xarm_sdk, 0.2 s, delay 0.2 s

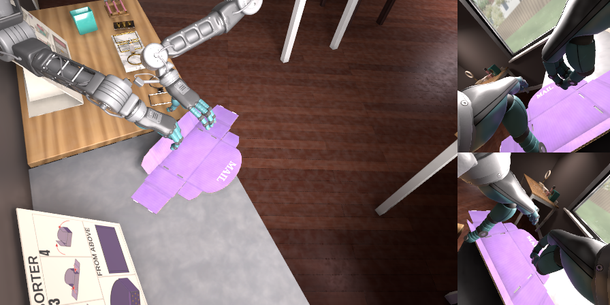R 384 -36 888, 3 4 -100, 59 81 5, 0, tips 21 65 111, 21 73 126, -2 70 124, -14 70 121. L 344 62 882, 15 5 -99, -90 -42 -16, 96, tips 15 36 106, 21 -129 107, 4 -130 108, -13 -131 104. Base. Camera 924 -209 1607, -46 36 -81, 53 84 7
right.set_servo_cartesian([384.5, -35.9, 887.9, 177.3, -0.1, 143.8])
right.set_gripper_position(0)
right.move_thumb(20.5, 64.8, 111.4)
right.move_index(21.2, 72.5, 125.6)
right.move_middle(-1.7, 70.4, 124.1)
right.move_ring(-13.5, 70.3, 121.0)
left.set_servo_cartesian([344.0, 61.7, 882.2, -170.9, -0.8, -65.1])
left.set_gripper_position(850)
left.move_thumb(14.9, 36.3, 106.3)
left.move_index(20.8, -129.4, 107.3)
left.move_middle(3.8, -130.3, 108.1)
left.move_ring(-12.6, -130.9, 104.2)
base.move(0.0, 0.0, 0.0)

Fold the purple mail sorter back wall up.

right.set_servo_cartesian([376.2, -6.3, 818.9, 179.8, 0.0, 145.7])
right.move_thumb(20.8, 64.4, 111.4)
right.move_index(20.7, 71.7, 125.3)
right.move_middle(-2.1, 68.3, 123.4)
right.move_ring(-12.5, 73.7, 121.8)
left.set_servo_cartesian([410.7, 120.2, 881.1, -178.9, -1.2, -61.7])
left.move_thumb(15.1, 36.0, 106.2)
left.move_index(20.7, -129.5, 107.2)
left.move_middle(4.1, -130.6, 108.6)
left.move_ring(-12.6, -131.1, 104.1)
base.move(0.1, -0.1, 0.0)
